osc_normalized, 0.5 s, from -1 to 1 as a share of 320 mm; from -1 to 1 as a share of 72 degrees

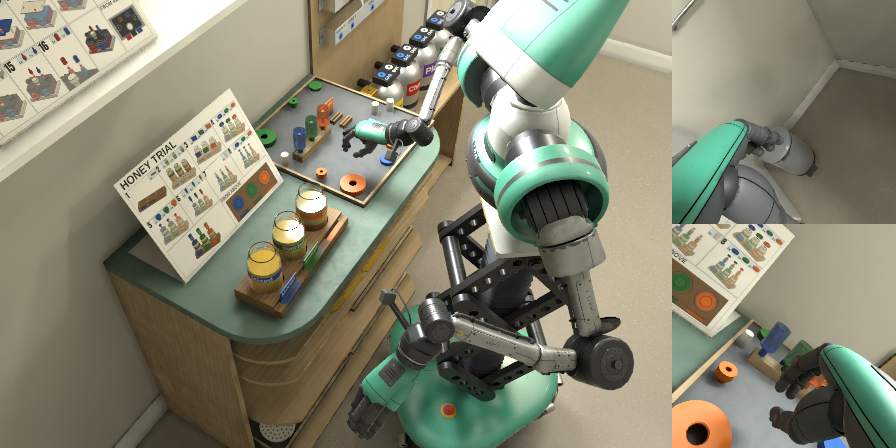R 341 -336 883, 36 -22 -91, 76 -49 42, 16, tips 15 38 124, 21 69 125, 4 70 125, -9 33 68, -20 34 62. L 350 454 970, -1 1 -100, -82 -57 0, 96, tips 15 12 123, 21 -106 124, 4 -106 125, -12 -107 122, -28 -104 102. Base. Camera 448 1001 2083, -3 -67 -74, -100 5 -1

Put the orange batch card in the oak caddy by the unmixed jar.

[0.023, -0.436, 0.002, -0.003, -0.003, 0.024, 0.66, 0.000, 0.000, 0.000, 0.000, 0.000, 0.000, 0.000, 0.000, 0.000, 0.000, 0.000, 0.000, 0.000, 0.000, 0.000, 0.000, 0.000, 0.000, 0.000, 0.000, 0.000, -1.00, 0.000, 0.000, 0.000, 0.000, 0.000, 0.000, 0.000, 0.000, 0.000, 0.000, 0.000, 0.000, 0.000, 0.000, 0.000, 0.000, 0.000, 0.000]
